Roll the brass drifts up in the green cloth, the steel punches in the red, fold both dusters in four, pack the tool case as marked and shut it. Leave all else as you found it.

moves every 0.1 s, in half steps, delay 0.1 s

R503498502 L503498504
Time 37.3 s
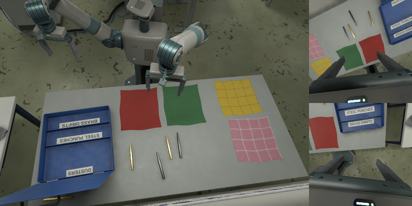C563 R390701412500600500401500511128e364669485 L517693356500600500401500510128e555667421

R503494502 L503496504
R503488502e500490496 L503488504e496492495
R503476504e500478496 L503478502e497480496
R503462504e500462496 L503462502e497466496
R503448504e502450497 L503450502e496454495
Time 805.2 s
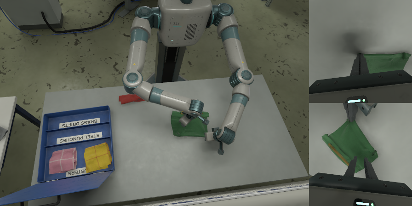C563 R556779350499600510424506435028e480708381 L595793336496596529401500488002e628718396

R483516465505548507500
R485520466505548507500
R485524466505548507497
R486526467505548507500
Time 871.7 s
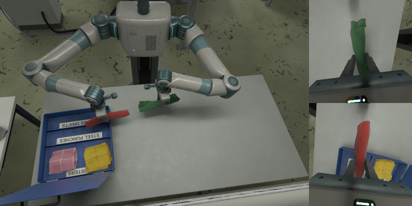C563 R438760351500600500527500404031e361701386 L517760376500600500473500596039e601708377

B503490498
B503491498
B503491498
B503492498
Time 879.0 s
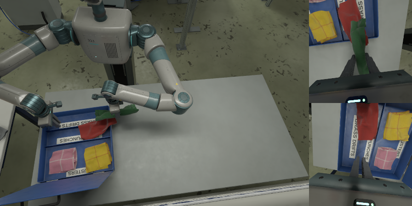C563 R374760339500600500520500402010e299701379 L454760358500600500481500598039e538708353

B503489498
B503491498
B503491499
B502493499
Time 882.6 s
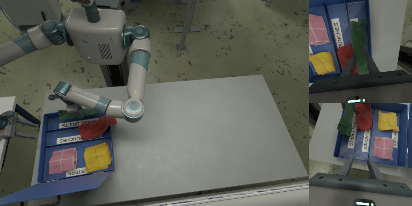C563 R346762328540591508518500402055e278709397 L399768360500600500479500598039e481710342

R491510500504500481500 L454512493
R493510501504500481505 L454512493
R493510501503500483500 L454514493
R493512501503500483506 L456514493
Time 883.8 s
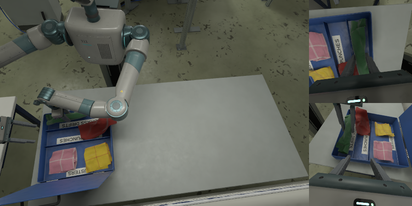C563 R342768327563577512518500402080e276715402 L379775356500600500479500598039e463713345

hold
hold
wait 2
L503502502
L503510502
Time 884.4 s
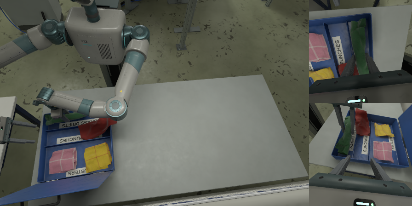C563 R342768327563577512518500402080e276716402 L378775356500600500479500598039e463713345

L503520502
L502528501
L501532503
L501536503
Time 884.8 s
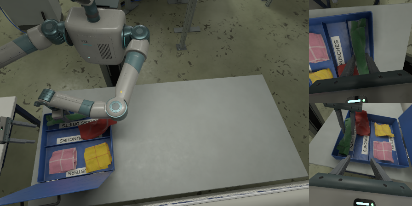C563 R342768327563577512518500402080e276716402 L379780356500600500479500598039e463716345

L503536504500502500500
L503536502
L503536502
L503536504
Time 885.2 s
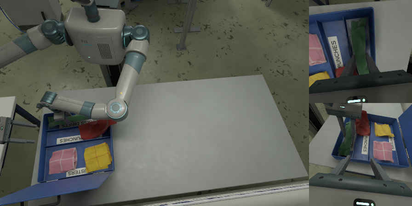C563 R342768327563577512518500402080e276716402 L379786356500600500479500598039e463720346

L501530503
L501522503
L501516503
L503512504
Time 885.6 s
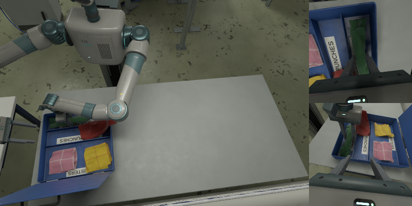C563 R342768327563577512518500402080e276716402 L378791356500600500479500598039e463723346

L503510502
L502510501
L502508501
L502506501
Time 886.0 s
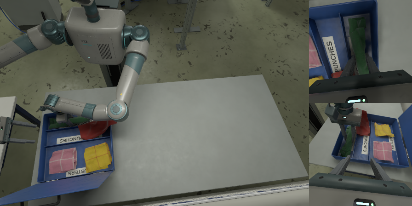C563 R342768327563577512518500402080e276716402 L378793356500600500479500598039e463724347

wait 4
L502496501
hold
hold
hold
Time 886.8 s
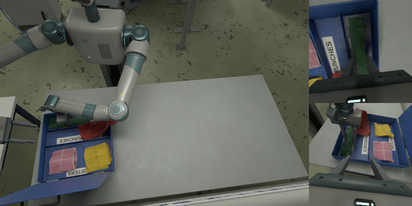C563 R342768327563577512518500402080e276716402 L378793356500600500479500598039e463724347

L501498503500500500510
L503498504500500500505
hold
hold
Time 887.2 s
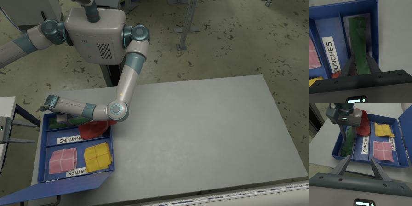C563 R342768327563577512518500402080e276716402 L378793356500600500479500598044e463724347

L503500502500500500508
L503502504498502499500
L502502505
hold
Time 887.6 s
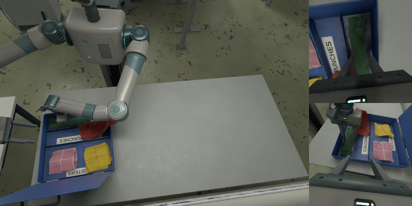C563 R342768327563577512518500402080e276716402 L379794356500600500480500598052e463724347

hold
L502498501
L502496501
L502492501
L501484503
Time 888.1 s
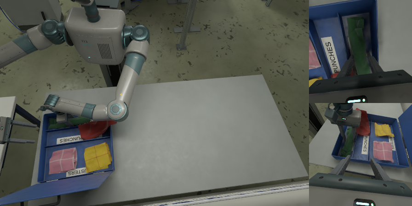C563 R342768327563577512518500402080e276716402 L378794356501600500480500598052e462724347

L503472504
L503462504
L503454504
L503452504
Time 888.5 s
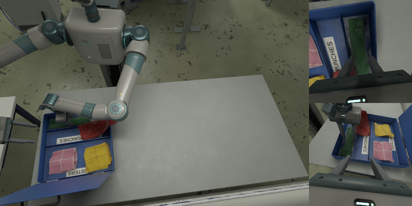C563 R342768327563577512518500402080e276716402 L378789357501600500480501598052e462722346

L501452503
L502452501
L503450502
L509450500499500502503
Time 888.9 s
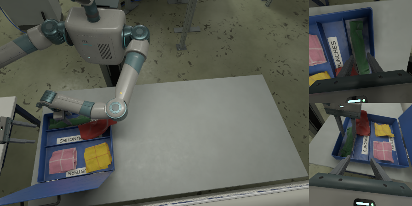C563 R342768327563577512518500402080e276716402 L378782357501600500480500598052e462718346

L519450499
L533454493500500500505
L549460491
L562468487500500500505
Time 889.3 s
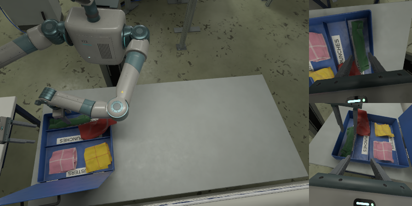C563 R342768327563577512518500402080e276716402 L382775356500600499480501598061e466714344

L571470484
L573472484500500500506
L576474483
L575476485501500498505
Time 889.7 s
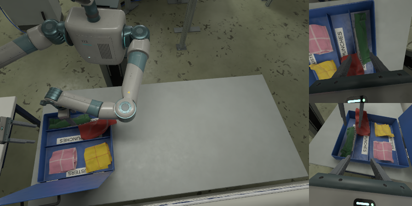C563 R342768327563577512518500402080e276716402 L392771353500600499480501598072e476712342

L576476483e567482494
L573474484500500500506
L573474484
L573474484500500500505
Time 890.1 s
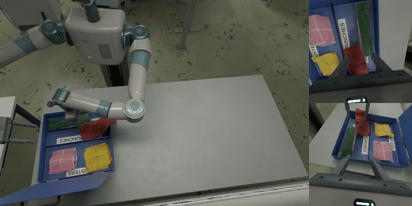C563 R342768327563577512518500402080e276716402 L403768350500600499480501598083e487710341

L576474483
L571476484
L561480488
L545484493
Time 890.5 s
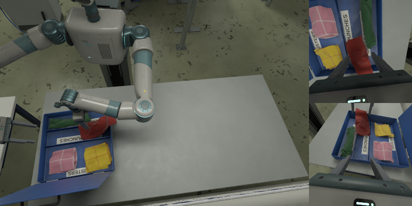C563 R342768327563577512518500402080e276716402 L414764347500600499480501598088e498708342

L528490495
L514494499500500500503
hold
L503498502
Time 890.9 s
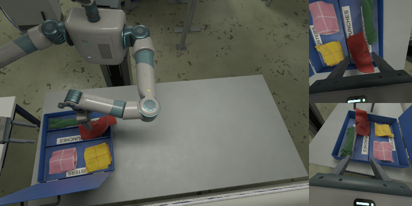C563 R342768327563577512518500402080e276716402 L417763347500600499480501598091e501707342

hold
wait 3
L505506498500500500496
L507516495500498500493
L513530489500496500493
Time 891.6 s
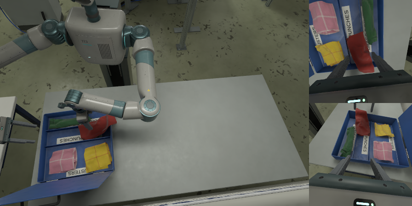C563 R342768327563577512518500402080e276716402 L417763346500600499480501598084e501708342

L518540485500496500493
L521548482500496500494
L521550482500496500493
L521550482500494500493
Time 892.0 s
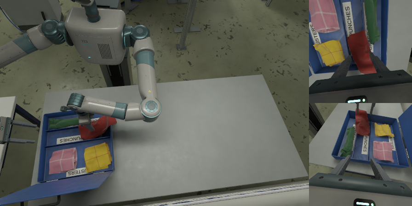C563 R342768327563577512518500402080e276716402 L419770344500600500478500598070e504712343

L521550482500494500494
L518542485
L516534488500496500500
hold
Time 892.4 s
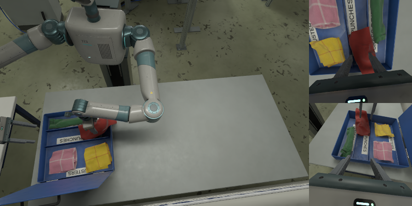C563 R342768327563577512518500402080e276716402 L422777341500600500476500597064e507716344

L506510497
hold
hold
hold
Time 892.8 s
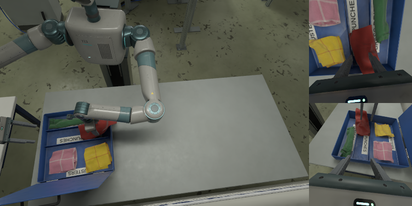C563 R342768327563577512518500402080e276716402 L423779340500600500475500597064e507717344

hold
L502500501
L501502503
L501506503
L501510503
L503512502
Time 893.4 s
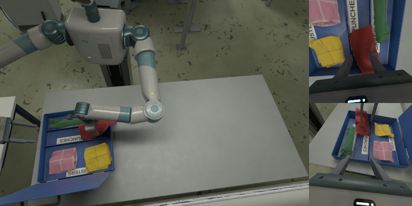C563 R342768327563577512518500402080e276716402 L423780340500600500475500597064e507718344

L503514502
L503512502
L501512503
L501512503
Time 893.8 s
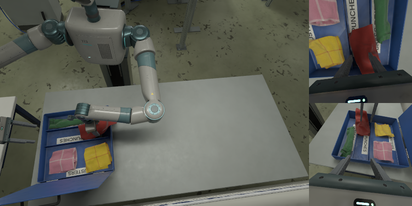C563 R342768327563577512518500402080e276716402 L423782340501600500475500597064e507719345

L501514503
L502514501
L502514501
L503512502
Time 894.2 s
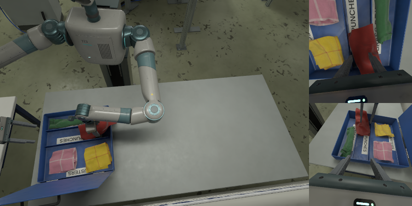C563 R342768327563577512518500402080e276716402 L423785340501600500475500597064e507720345

L503512502
L503512504
L501514503
L501514503
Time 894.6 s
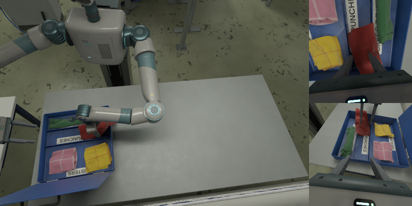C563 R342768327563577512518500402080e276716402 L423787340500600500475500597064e508722345

L502514501
L502514501
L503512502
L503512502
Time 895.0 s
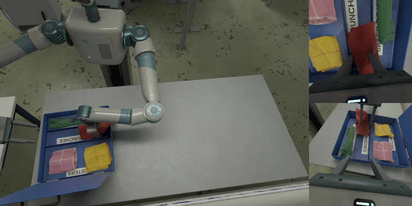C563 R342768327563577512518500402080e276716402 L423789340500600500475500597064e507723345

L503512502
L502514501
L501514503
L501514503
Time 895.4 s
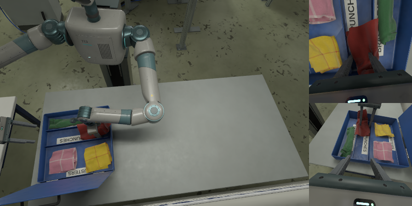C563 R342768327563577512518500402080e276716402 L423791340501600500475500597064e508724346

L501512503
L502510501
L502508501
hold
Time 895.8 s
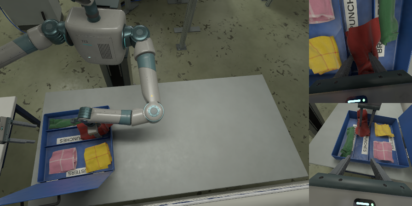C563 R342768327563577512518500402080e276716402 L423793340500600500475500597064e507725346

L503504504
hold
hold
hold
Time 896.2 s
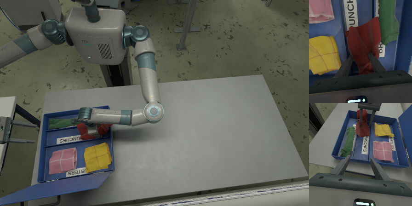C563 R342768327563577512518500402080e276716402 L423793340500600500475500597063e508726346

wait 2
L501500503499498502495
L499500502
L498500499499496502494
L498500499498494499500
L499500497498492499493
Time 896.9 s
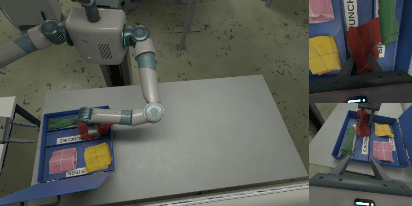C563 R342768328563577512518500402080e276716402 L423794340500600500474500596052e508726346

L498500499
L499500497499494502495e497494498
L498500499499494502500e497494498
L499500497500494500496e497496498
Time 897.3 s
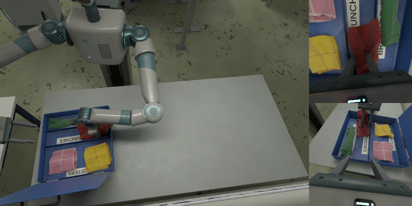C563 R342768328563577512518500402080e276716402 L422794340500600500470500596041e507726346

L498500499500494500493
hold
L500500500500496500497
hold
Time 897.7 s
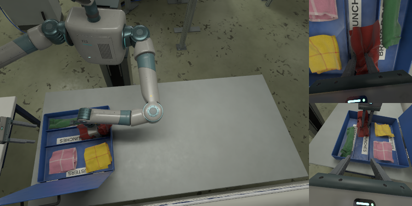C563 R342768327563577512518500402080e276716402 L421794339500600500468500595033e506725346

hold
hold
L502500501497500501496
hold
